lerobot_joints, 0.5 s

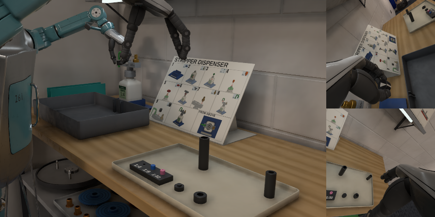R joints 119 60 -71 112 82 -96 50, 502 -281 334, 0 0 -100, 100 0 0, 96, tips 15 -12 123, 21 106 124, 4 106 125. L joints 109 99 -75 101 108 -78 -23, 414 503 244, 0 0 -100, -90 44 0, 20, tips 15 -28 124, 24 -63 125, 7 -64 124. Torso joints 230. Base. Camera 449 -960 381, 10 97 -23, 99 -11 1
{"right_j1.pos": 119.2, "right_j2.pos": 60.5, "right_j3.pos": -71.0, "right_j4.pos": 112.2, "right_j5.pos": 82.3, "right_j6.pos": -95.6, "right_j7.pos": 49.8, "right_grip.pos": 100, "right_thumb_x.pos": 15.1, "right_thumb_y.pos": -11.9, "right_thumb_z.pos": 123.1, "right_index_x.pos": 21.2, "right_index_y.pos": 105.6, "right_index_z.pos": 124.3, "right_middle_x.pos": 4.1, "right_middle_y.pos": 106.2, "right_middle_z.pos": 125.3, "left_j1.pos": 108.7, "left_j2.pos": 99.2, "left_j3.pos": -74.9, "left_j4.pos": 100.8, "left_j5.pos": 107.7, "left_j6.pos": -78.0, "left_j7.pos": -22.6, "left_grip.pos": 21, "left_thumb_x.pos": 15.3, "left_thumb_y.pos": -28.5, "left_thumb_z.pos": 124.3, "left_index_x.pos": 23.8, "left_index_y.pos": -63.1, "left_index_z.pos": 125.5, "left_middle_x.pos": 6.5, "left_middle_y.pos": -63.6, "left_middle_z.pos": 124.5, "t1.pos": 229.7, "forward.pos": 0.0, "left.pos": 0.0, "turn_left.pos": 0.0}

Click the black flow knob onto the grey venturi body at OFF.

{"right_j1.pos": 119.3, "right_j2.pos": 60.4, "right_j3.pos": -71.0, "right_j4.pos": 112.2, "right_j5.pos": 82.3, "right_j6.pos": -95.7, "right_j7.pos": 49.8, "right_grip.pos": 100, "right_thumb_x.pos": 15.0, "right_thumb_y.pos": -11.9, "right_thumb_z.pos": 123.1, "right_index_x.pos": 21.2, "right_index_y.pos": 105.6, "right_index_z.pos": 124.3, "right_middle_x.pos": 4.0, "right_middle_y.pos": 106.1, "right_middle_z.pos": 125.3, "left_j1.pos": 109.4, "left_j2.pos": 98.1, "left_j3.pos": -69.6, "left_j4.pos": 84.5, "left_j5.pos": 108.4, "left_j6.pos": -87.8, "left_j7.pos": -34.1, "left_grip.pos": 5, "left_thumb_x.pos": 18.5, "left_thumb_y.pos": -48.5, "left_thumb_z.pos": 118.3, "left_index_x.pos": 22.0, "left_index_y.pos": -52.0, "left_index_z.pos": 121.9, "left_middle_x.pos": 6.1, "left_middle_y.pos": -56.6, "left_middle_z.pos": 122.0, "t1.pos": 229.6, "forward.pos": 0.0, "left.pos": 0.0, "turn_left.pos": 0.0}
